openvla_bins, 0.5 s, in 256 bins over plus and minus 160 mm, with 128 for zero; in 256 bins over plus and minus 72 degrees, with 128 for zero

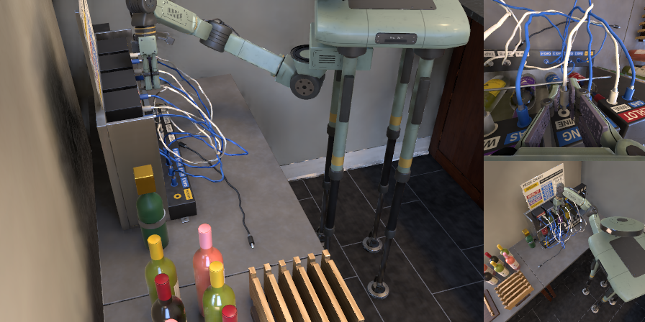R -280 -243 1607, 7 93 35, 25 32 -91, 14. Base. Camera 1924, -3 -78 -62

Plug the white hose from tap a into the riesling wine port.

106 132 124 127 126 131 0 128 128 128
